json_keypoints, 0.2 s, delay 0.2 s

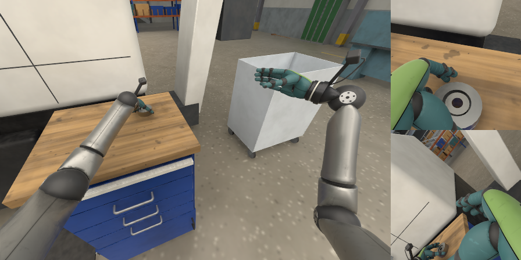R 593 -299 1274, 27 96 -4, 96 -27 1, 96, tips 15 -12 123, 21 106 124, 4 106 125, -13 107 122, -28 104 102. L 851 159 1042, 48 -40 -78, -70 -71 -6, 96, tips 15 10 124, 24 -103 125, 6 -103 125, -10 -40 66, -21 -40 59. Camera 134 -12 1462, 76 -11 -64, -14 -99 0
{"right": {"points": [560.4, -414.5, 1278.5, 536.6, -283.4, 1273.3, 648.4, -314.5, 1274.1], "thumb": [14.9, -12.0, 123.1], "index": [21.1, 105.6, 124.2], "middle": [3.9, 106.3, 125.3], "ring": [-12.6, 106.7, 121.6], "little": [-28.2, 104.3, 102.2]}, "left": {"points": [793.1, 207.6, 1135.2, 810.4, 117.6, 1038.4, 891.2, 200.5, 1045.2], "thumb": [15.1, 9.6, 123.5], "index": [23.7, -103.0, 125.2], "middle": [5.9, -103.3, 125.2], "ring": [-9.9, -40.5, 65.9], "little": [-21.1, -39.6, 59.1]}}

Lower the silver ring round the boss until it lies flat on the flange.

{"right": {"points": [560.4, -414.6, 1278.5, 536.5, -283.5, 1273.3, 648.3, -314.5, 1274.1]}, "left": {"points": [776.1, 210.3, 1186.1, 794.1, 119.3, 1090.4, 874.9, 202.3, 1097.0], "thumb": [15.1, 12.1, 122.7], "index": [23.7, -105.4, 124.4], "middle": [5.9, -106.5, 125.1], "ring": [-9.9, -40.4, 65.6], "little": [-21.6, -39.6, 58.5]}}
